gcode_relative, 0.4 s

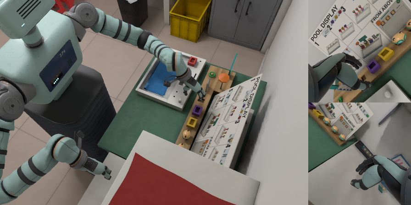R 425 -263 151, 0 0 -100, 100 0 0, 24, tips 12 21 104, 18 58 105, 4 58 105. L 595 204 104, -1 0 -100, -100 -1 1, 50, tips 13 -8 104, 18 -71 106, 4 -71 106. Base. Camera 755 -372 1056, -27 43 -86, 90 44 -6

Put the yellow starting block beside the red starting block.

T1 G91 G1 X0.1 Y-0.8 Z-0.2 A0.0 B0.0 C0.0 S24.9
T2 G91 G1 X29.2 Y-74.1 Z-16.1 A0.1 B-0.1 C0.6 S50.1
